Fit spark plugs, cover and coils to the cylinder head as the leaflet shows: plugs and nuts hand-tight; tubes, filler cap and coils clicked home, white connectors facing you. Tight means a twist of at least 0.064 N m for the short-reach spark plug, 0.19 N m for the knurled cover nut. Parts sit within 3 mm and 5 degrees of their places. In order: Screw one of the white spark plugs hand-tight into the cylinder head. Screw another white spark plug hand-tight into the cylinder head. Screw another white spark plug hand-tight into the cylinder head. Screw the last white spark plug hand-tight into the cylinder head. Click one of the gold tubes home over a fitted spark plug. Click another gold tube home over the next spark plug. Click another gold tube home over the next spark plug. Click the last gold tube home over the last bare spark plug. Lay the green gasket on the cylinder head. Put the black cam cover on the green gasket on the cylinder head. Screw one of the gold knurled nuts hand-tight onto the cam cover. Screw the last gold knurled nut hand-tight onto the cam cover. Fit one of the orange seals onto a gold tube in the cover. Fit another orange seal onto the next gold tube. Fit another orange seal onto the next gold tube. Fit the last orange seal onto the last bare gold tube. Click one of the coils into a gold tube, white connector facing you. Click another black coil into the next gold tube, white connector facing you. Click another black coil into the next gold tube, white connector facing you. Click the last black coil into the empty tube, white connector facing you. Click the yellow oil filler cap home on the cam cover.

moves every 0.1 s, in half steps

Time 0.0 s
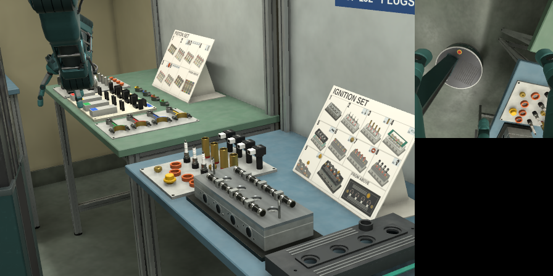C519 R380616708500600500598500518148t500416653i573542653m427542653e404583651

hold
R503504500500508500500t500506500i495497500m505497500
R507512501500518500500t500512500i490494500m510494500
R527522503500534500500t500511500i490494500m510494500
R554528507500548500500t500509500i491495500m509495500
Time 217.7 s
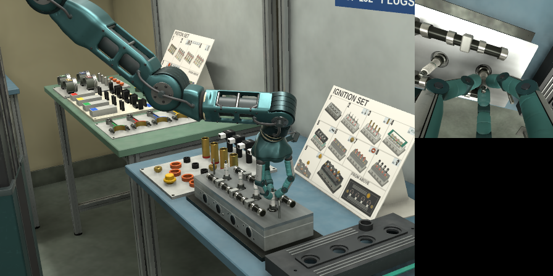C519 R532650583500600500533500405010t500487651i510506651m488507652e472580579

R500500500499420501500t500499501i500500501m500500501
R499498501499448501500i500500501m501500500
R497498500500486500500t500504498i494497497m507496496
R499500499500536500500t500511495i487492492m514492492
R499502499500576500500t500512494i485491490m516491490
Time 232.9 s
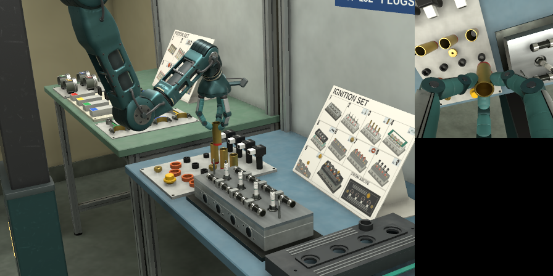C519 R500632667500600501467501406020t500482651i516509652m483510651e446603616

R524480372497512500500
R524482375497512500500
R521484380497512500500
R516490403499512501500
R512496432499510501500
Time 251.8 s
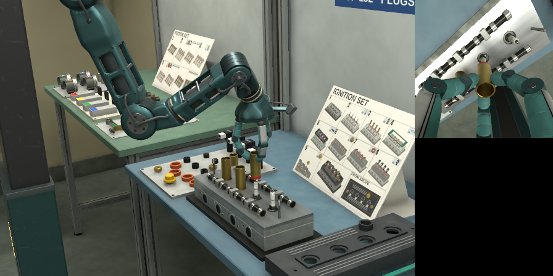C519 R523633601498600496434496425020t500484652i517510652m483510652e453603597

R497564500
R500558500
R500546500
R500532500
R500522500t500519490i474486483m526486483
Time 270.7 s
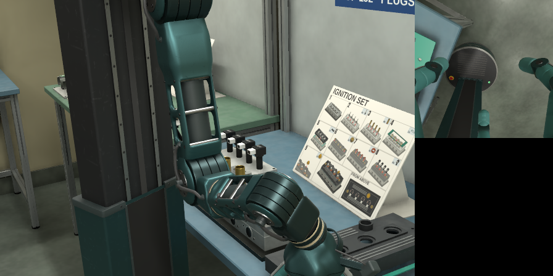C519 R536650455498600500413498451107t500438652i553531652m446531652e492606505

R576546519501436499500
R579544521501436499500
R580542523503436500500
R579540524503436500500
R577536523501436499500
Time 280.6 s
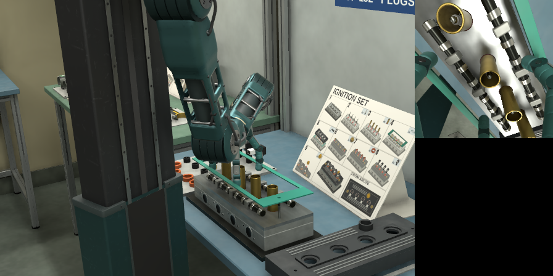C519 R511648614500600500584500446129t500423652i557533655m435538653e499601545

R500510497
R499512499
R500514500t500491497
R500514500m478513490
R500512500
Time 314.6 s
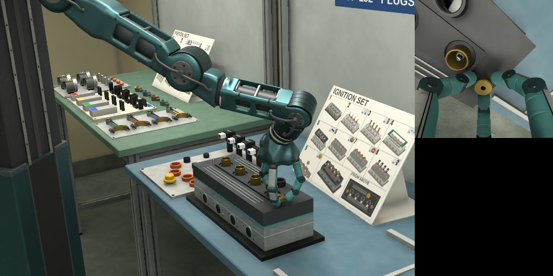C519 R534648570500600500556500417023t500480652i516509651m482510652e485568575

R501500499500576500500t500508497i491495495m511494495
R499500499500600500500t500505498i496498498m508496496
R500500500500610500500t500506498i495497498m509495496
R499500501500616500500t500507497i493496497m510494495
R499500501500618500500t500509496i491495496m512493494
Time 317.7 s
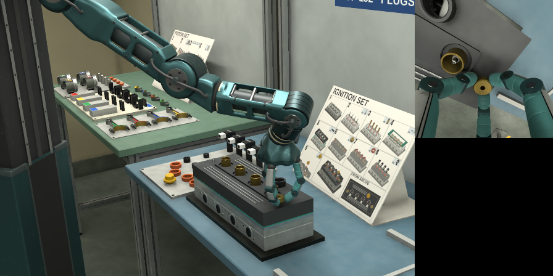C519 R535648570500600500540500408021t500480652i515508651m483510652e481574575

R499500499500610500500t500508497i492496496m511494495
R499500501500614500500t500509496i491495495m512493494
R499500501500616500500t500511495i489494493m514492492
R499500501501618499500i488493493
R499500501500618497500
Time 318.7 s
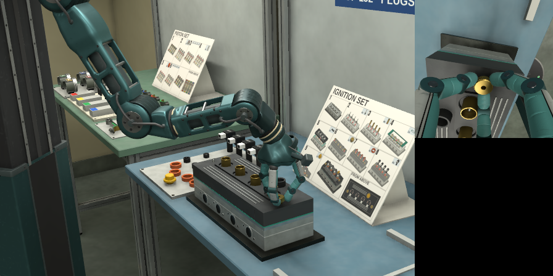C519 R534648570500600501401500488022t500481651i516509651m483510652e454598586

R501500501500438500500t500499500m499501500
R500500500499400501500
R501500499500384500500
R503500500500384500500
R501500499500384500500i498499499
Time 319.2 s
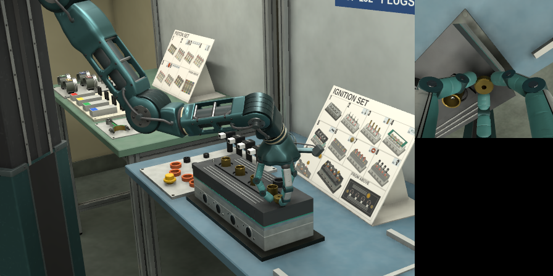C519 R534648570500600499440499420025t500479652i517510651m482510652e462592580

R500500500500384500500i498499499
R501500501501384501500i498499499
R501498501501386501500i498499499
R501498501501396501500
R500500500500408500500t500500501i502501501m500500501
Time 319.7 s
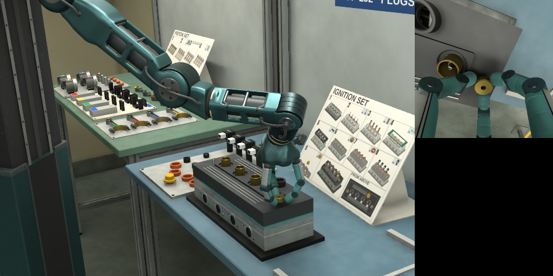C519 R534648570500600500536500407024t500479652i516509651m481511652e480575575

R499498501500442500500i501501501m501499500
R499498501500484500500t500505498i495497498m508496497
R499500499500536500500t500510495i488493494m513492493
R500500497500578500500t500506497i493496497m509495496
R499500499500602500500t500506497m509495495
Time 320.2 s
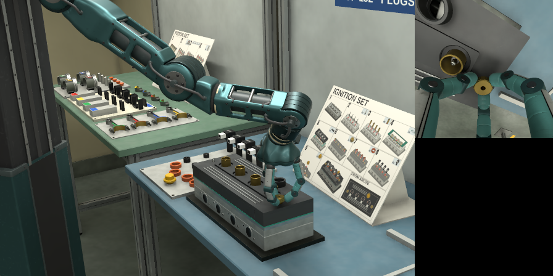C519 R535648570500600500535500406021t500480651i515509650m483510652e480575575

R499500499500612500500t500507497i492496496m510494495
R497498500501616499500t500509496i491495495m512493494
R499498501501618499500t500510496i489494494m513492493
R499500501501618499500i488493494m514492493
R499498501500616500500
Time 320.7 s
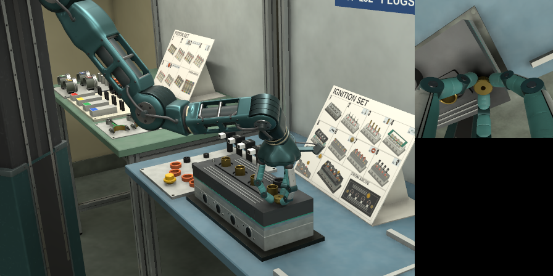C519 R534648570499600500438500421021t500481651i515508650m483510652e462592579

R499498501499616499500
R500500503499616499500
R502498504500588497500
R502498504498544496500
R503498503
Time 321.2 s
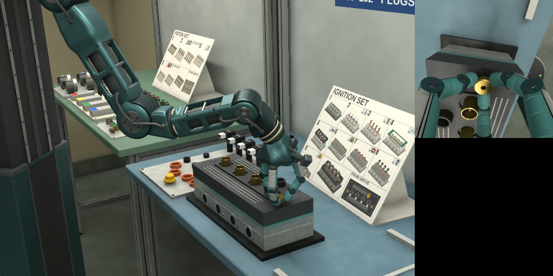C519 R534648570500600501400500490020t500481651i515509651m483510652e454598586

hold
Rm513492493
R503498503500496500500t500504498i494497497m506496497
R503498503500490500500t500499500i499500500m500500501
R501498501500462500500t500499500i501500500m499501500
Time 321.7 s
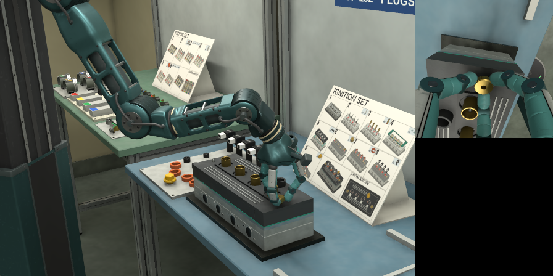C519 R534648570500600500401500486023t500480652i516509651m482510652e454598586

R501500501499422501500t500499500
R501500501499394501500i500500499
R503500500500384500500
R501500499503382500500
R501500499503384500500i498499499
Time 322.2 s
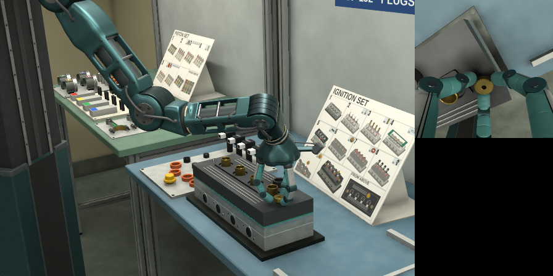C519 R534648570500600500454500411025t500479652i518510651m482510652e463591579

R503498500500384500500
R501498501500384500500
R501498501501390501500
R501500501501398501500
R500500500500414500500t500501501i503502502m499500501
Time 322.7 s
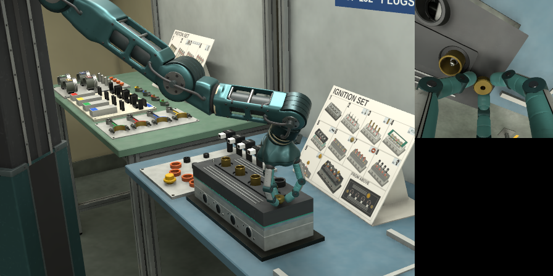C519 R535648570500600500548500412025t500479652i517510651m481511652e481574574

Rt500501500i500500501m503498499
R499498501499500501500t500507497i493496497m509495496
R499500499499550501500t500510495i488493494m514492493
R499500499500586500500t500505497i495497497m508496496
R499498499501608499500t500506498i495497498m509495496
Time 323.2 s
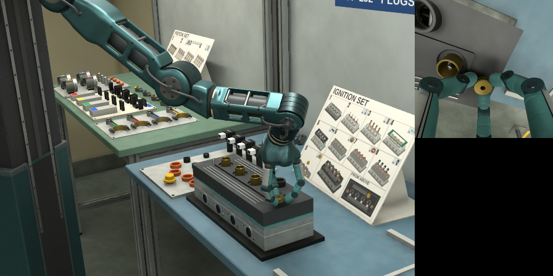C519 R534648570500600500521500402022t500480651i515509650m483510652e479576575

R500498500501614499500t500507497i493496497m510494495
R499498501500616500500t500509496i491495495m512493494
R499498501500616500500t500510496i490494495m513492493
R499498501500616497500t500510495i489494494m514492492
R499498501500616497500
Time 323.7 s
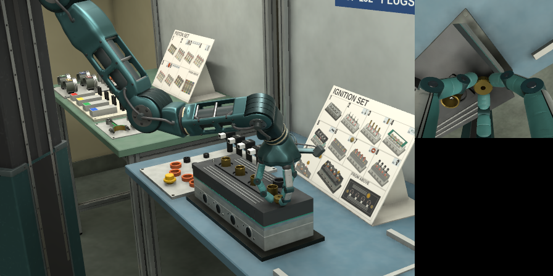C519 R534648570499600500426500433021t500481651i515509650m483510651e461593580

R499498501499616499500
R500498503499612499500t500508496i491495495m511493494
R502498504499570499500t500503499i497498498m504497498
R503498503499518499500t500499500i501500500m499500500
R501498501499458499500
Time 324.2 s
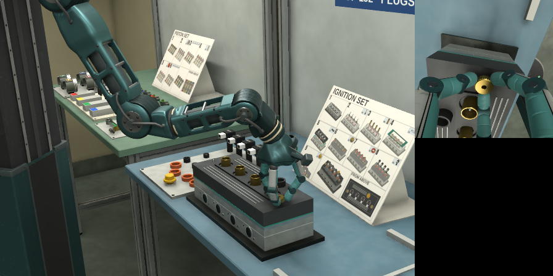C519 R534648570500600500401500484023t500480651i517510651m482510652e454598586

R500500500500412500500
R501500499500388500500
R503500500500382500500
R503500500500382500500
R501500499500384500500i498499499
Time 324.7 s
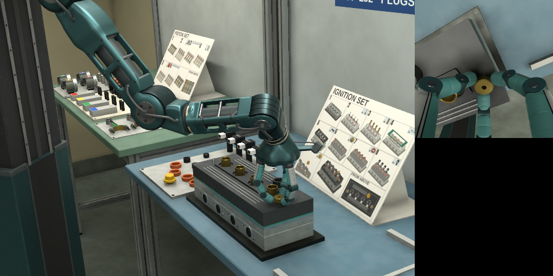C519 R534648570500600499460500408024t500480651i517510651m482511652e464591579

R500500500500384500500
R500500500501384501500
R501498501500392503500
R501498501499402501500t500501500
R500498500500426500500t500499501i501501501
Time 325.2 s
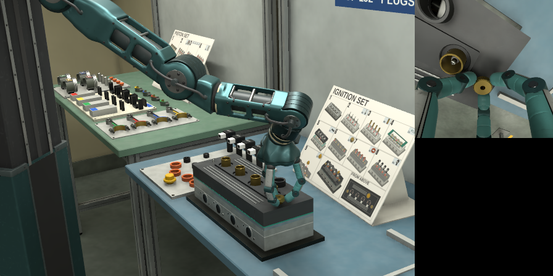C519 R535648570500600500552499414024t500479652i516509651m482511652e482573575

R499498501501466501500t500504498i495497498m507496497
R500498500500516500500t500510496i489494495m513492494
R500500500500564500500t500509496
R499500499500594500500
R499500499500608500500t500506498i493496497m510494495
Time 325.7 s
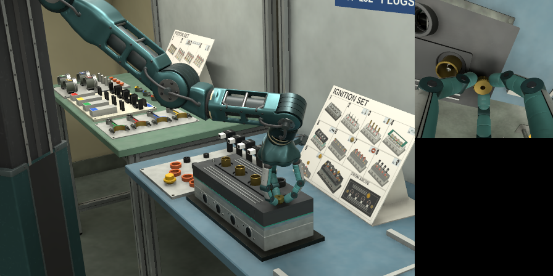C519 R535648570500600500514500401021t500480651i515508650m483510651e478577575

R497500500500614500500t500507497i492495496m512493494
R499500501500616500500t500509496i490494495m513492493
R499500501500616500500t500510496i489494494m514492493
R499500501500616497500
R499500501499618499500t500509496m514492492
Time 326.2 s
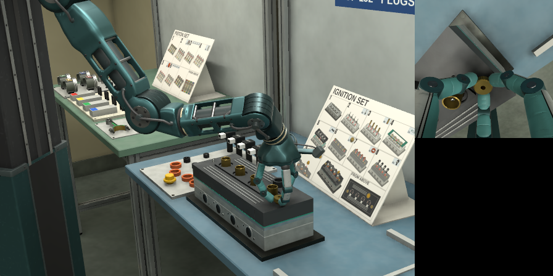C519 R534648570500600500422500437021t500481651i515509650m483510651e460593580

R500498503499616499500i489494494
R500498503499602499500
R502498504500560497500
R503498503499522499500
hold
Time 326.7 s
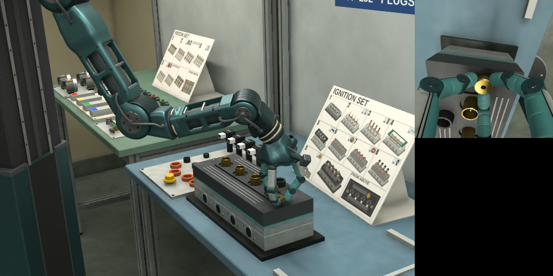C519 R534648570500600500400500491021t500481651i515509651m483510651e453598586

hold
R503498503500494500500t500506498i492496496m509495496
R503498503500482500500t500501499i498499499m502499499
R501498501499446501500t500499500i501500500m499500500
R501500501499408501500
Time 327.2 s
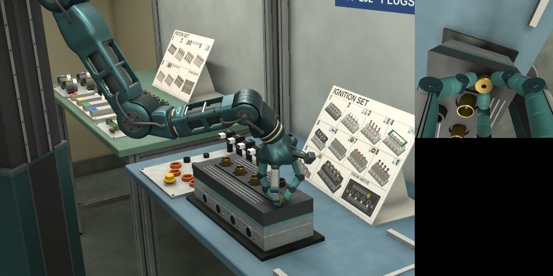C519 R534648570500600500406500466024t500480651i517510651m483510651e454597585

R503500500499386501500
R501500499500382500500
R501500499501384501500i498499499
R501500499501384501500i498499499
R500500500501384501500i497499499
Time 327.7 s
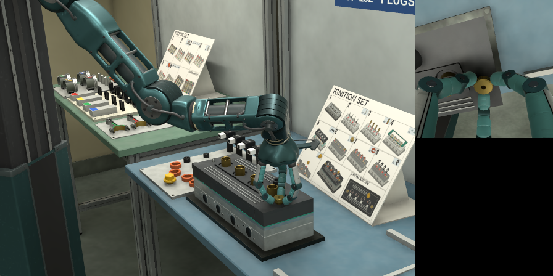C519 R534648570500600500482500402024t500480651i517510651m482511651e468587577

R500500500501386501500i499499500
R500500500500392500500m502499499
R500500500499402501500t500501500
R499498501499430501500
Rt500506498i493496497m508495497
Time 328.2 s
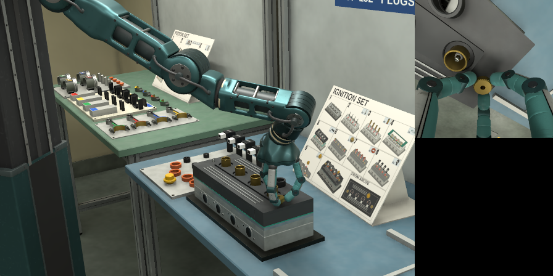C519 R534648570500600500558500419024t500479652i516509651m482510651e484569575

R500498500501520501500t500510496i489494495m512493495
R500500500500568500500m512493494
R499500499500598500500t500507497i492496496m510494495
R499498499500610500500
R499500499500614500500t500509496i490494495m512493494
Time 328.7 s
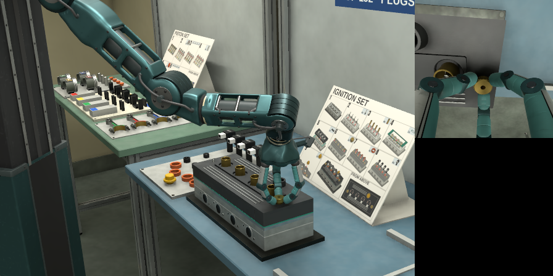C519 R535648570499600500492500400021t500481651i515509651m483510651e474582575

R499500501500616500500t500510495i489493494m513492493
R499498501500618497500t500511495i488493494m514492493
R499498501500618497500
R499498501499616499500
R500498503499616499500
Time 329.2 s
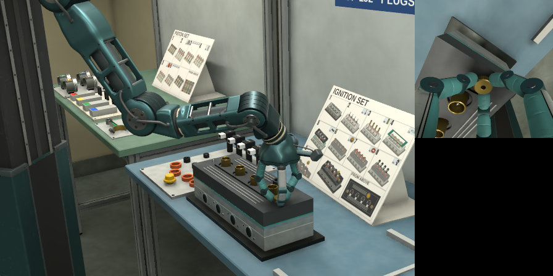C519 R534648570499600500410499457020t500481651i515509651m483510651e458595582

R500498503500598497500t500506497i492496496m509495496
Rt500501499i499499499m501499499
R500498503499492499500t500499500i501500500m499500500
R501500501497436500500
R501500501499400501500
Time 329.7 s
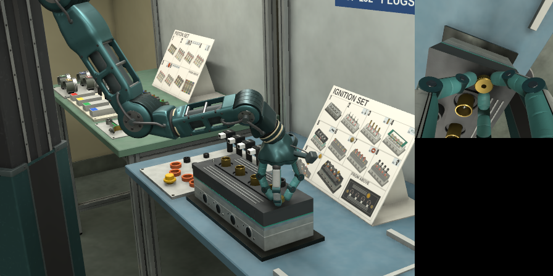C519 R534648570500600500408499460024t500480651i517510651m482510651e455597584

R503500500500386500500
R501500499501384499500i498499499
R501500499501384499500
R501500499500384500500i497499499
R503498500501384501500
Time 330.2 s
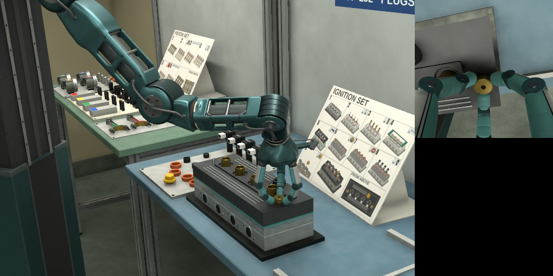C519 R534648570500600499488499401024t500480651i516510651m482510651e469587577

R501498501501388501500
R501498501500396500500t500501500i498499499
R500500500500406500500t500499501i500500501m500500501
R499498501499440501500t500503499i495497498m506497498
R499498501499484501500t500509496i490494495m512493494
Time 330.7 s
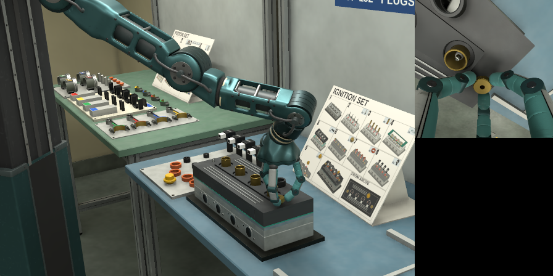C519 R535648570500600500558500419022t500479652i515509651m482510652e485568575

R497500500500536500500t500511495i488493494m513492493
R499500499500578500500t500507497i493496496m509495495
R497500500500604500500
R497500500500614500500t500508497i492495496m510494495
R497500500501616499500t500509496i490494495m512493494
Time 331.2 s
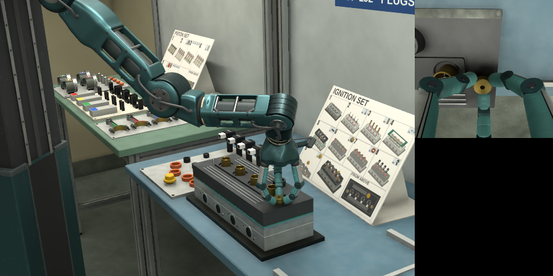C519 R535648570499600499486499401021t500480651i514508651m483510651e473583576

R499500501501618499500t500510495i488493494m514492493
R497500503501618499500
R497498503501616499500
R499498504499616499500
R499500504499618499500
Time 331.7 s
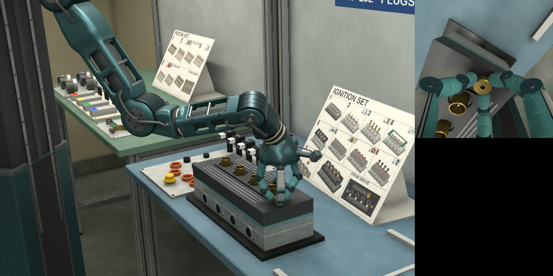C519 R534648569499600500408499462020t500481651i514508651m483510651e457596583

R502498504500588497500
R503498506500544497500
hold
hold
R501500501500500500500 B500500500
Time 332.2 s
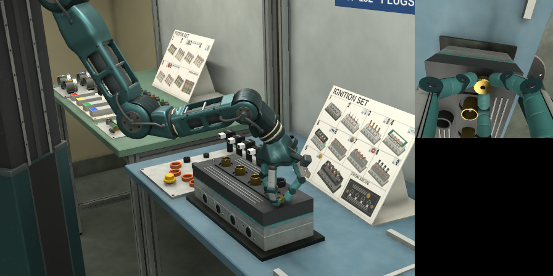C519 R534648569499600500400499491020t500481651i514508651m483510651e454598586

hold
hold
hold
hold
R502498504500494500500t500506498i493496497m507496497
R503498506499484499500t500501500i499500500m501500500
